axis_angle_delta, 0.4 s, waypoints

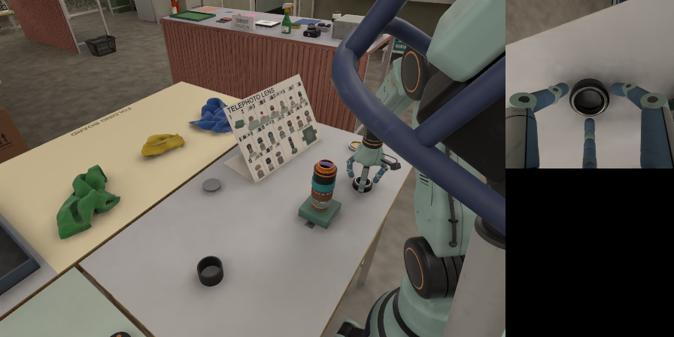R 230 -328 24, 0 0 -100, 72 69 0, 73, tips 0 -44 146, 38 22 146, -39 22 147. Base. Camera 38 500 701, 49 -62 -62, -80 -60 -4

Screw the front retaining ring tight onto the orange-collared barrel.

position: 0.0 0.0 -0.6; gripper: 6.6; thumb: 0.0 0.5 0.1; index: -0.5 -0.3 0.1; middle: 0.5 -0.3 0.0
